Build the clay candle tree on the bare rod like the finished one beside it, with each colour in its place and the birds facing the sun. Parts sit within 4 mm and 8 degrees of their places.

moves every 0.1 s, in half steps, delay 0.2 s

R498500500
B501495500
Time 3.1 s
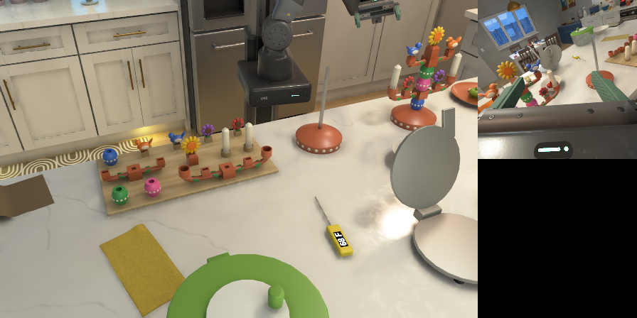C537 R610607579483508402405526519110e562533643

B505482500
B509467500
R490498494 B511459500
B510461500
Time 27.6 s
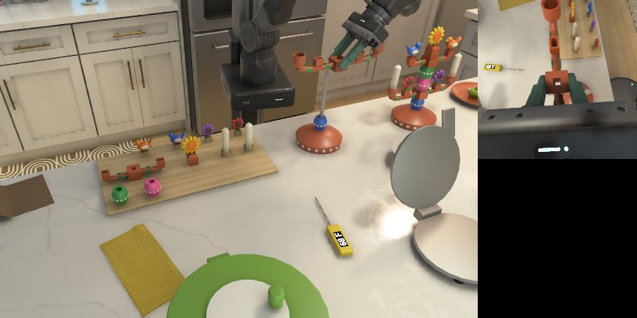C537 R563608497438574475462500593034e554547590

R498498502
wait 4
R496498502
hold
hold
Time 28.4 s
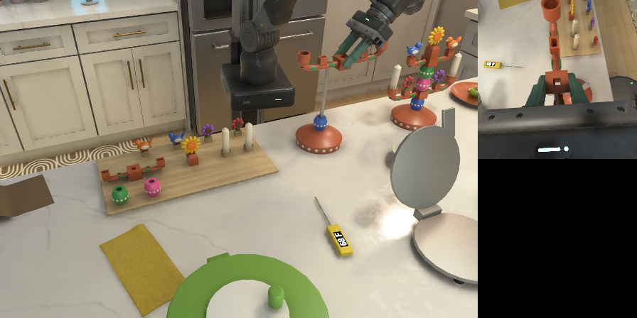C537 R563608497438574475462500593034e555548590

hold
R490498520
R483498540
R479496552
R479500550
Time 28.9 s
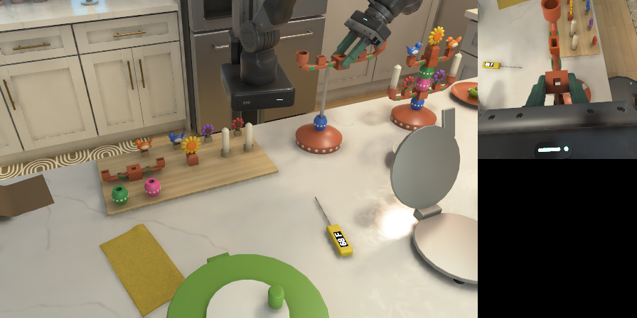C537 R562608501438574475462500593034e552545593

R481506542500500502500
R487510532
R494514518500500500500
R496520508
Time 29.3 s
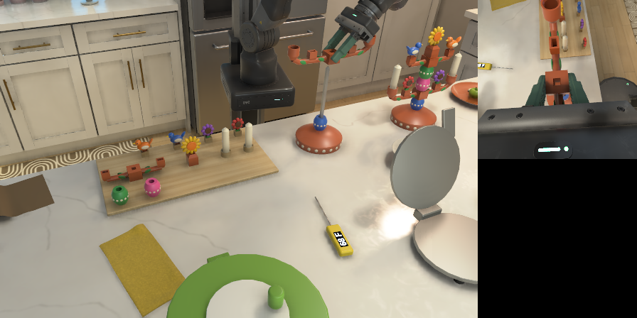C537 R558609510437573475462500593034e549541600

R496522504
R498524502
R500532502
R498546502
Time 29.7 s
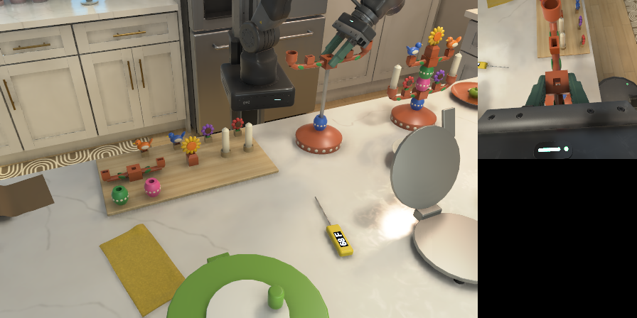C537 R558614510437574475462500593034e549541599

R498560502
R498572502
R498578502
R498580502
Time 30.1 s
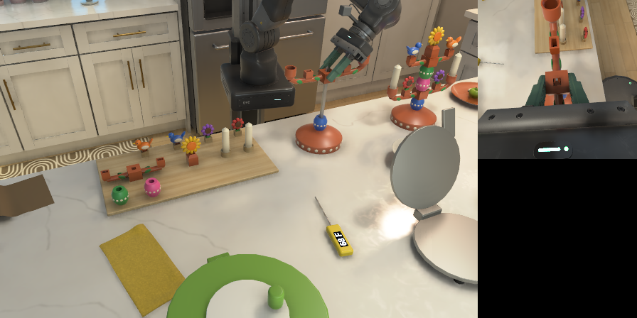C537 R558627510437574475462500593034e552544595

R498580502
R500576504
R500564504
R498548502
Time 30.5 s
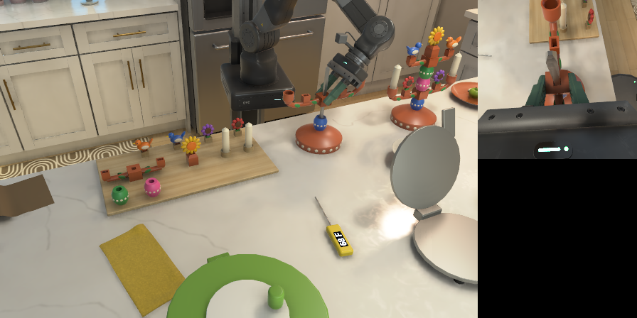C537 R558645510437574475462500593034e557549589

R498524502
hold
hold
hold
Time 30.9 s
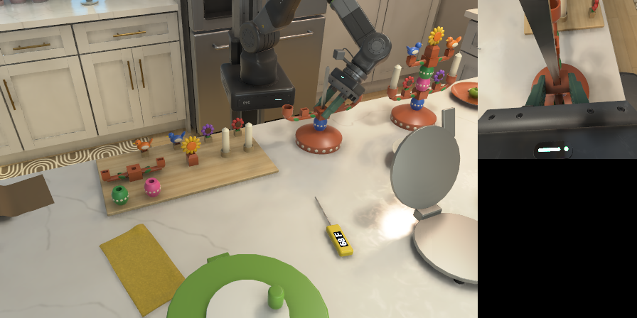C537 R558652511437574475462500593034e559551587

R498498502500500500518
hold
hold
hold
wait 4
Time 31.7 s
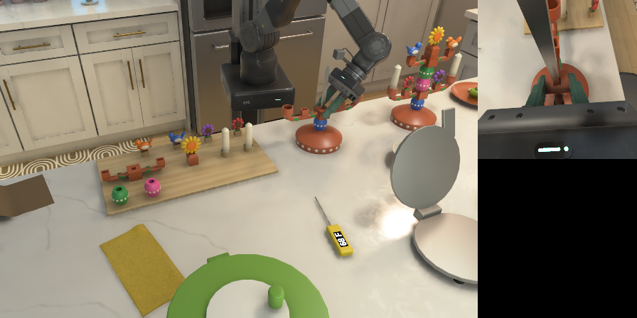C537 R558652511437574475462500593039e559551587

hold
hold
R508486504
R516474508
R516468510
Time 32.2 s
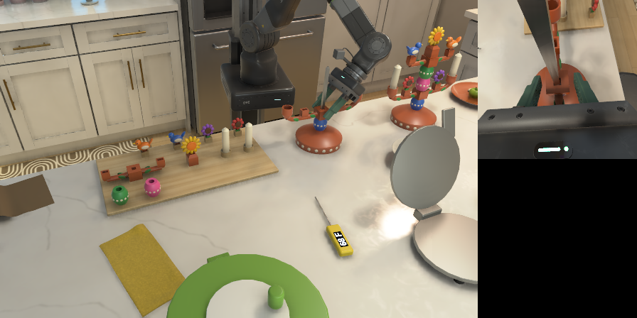C537 R558651511437574475462500593052e559551587

R510466506
R502460502
R492452500500498500500
R474436493500496498500
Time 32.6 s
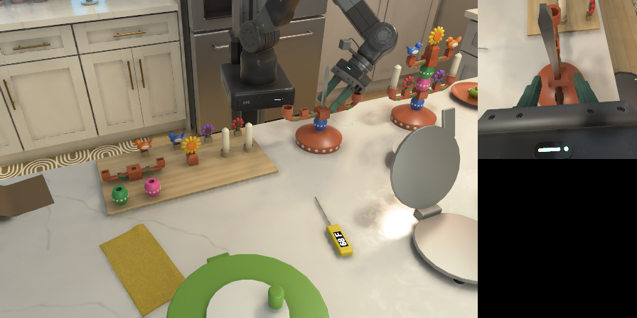C537 R561644512437574475462500593052e558549591

R456424485500496498500
R439422477500494498500
R427428470500492500500
R417438468500492500500
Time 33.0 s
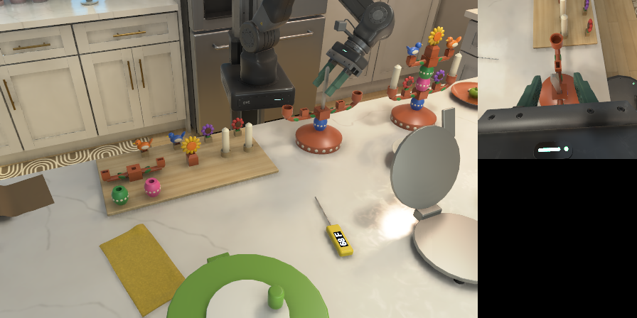C537 R553629508439575473459500591052e549543596

R411446464500490498500
R407456460500490498500
R405466458500490500504
R405478456500490500500
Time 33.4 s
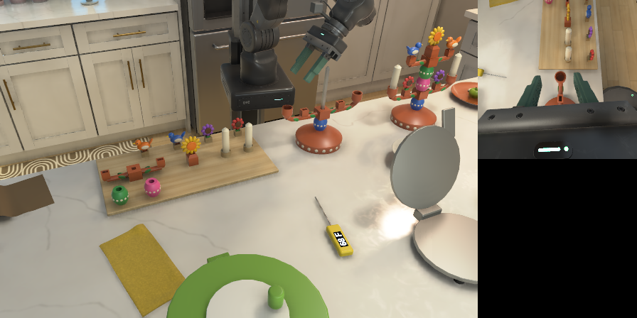C537 R534617500442576469453500588052e539539598

R405486456500490498507
R405496454500490498500
R405506452500490498503
R405516452500490500500
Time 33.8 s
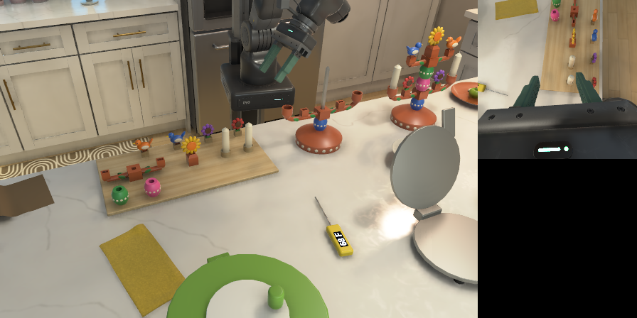C537 R514614490446577465446500584059e531539595

R407524452500488500500
R411532452500488498500
R415540452500490498505
R419548452500492500500
